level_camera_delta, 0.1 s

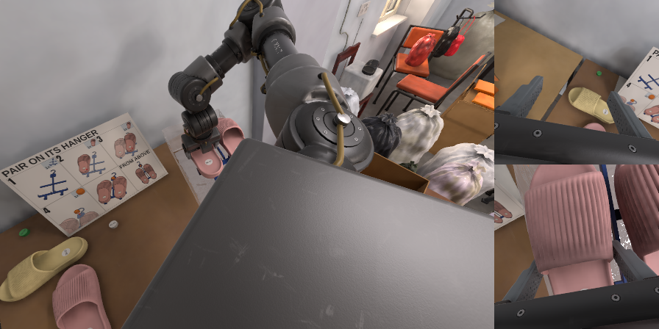R -160 552 480, -18 94 30, 87 0 50, 91. L -629 404 -30, -72 58 38, 46 0 89, 91. Base. Head -66 53. Camera 1577, 0 80 60, 100 0 0

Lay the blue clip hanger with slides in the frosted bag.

R500510500500500500479 L500500500 B500500500
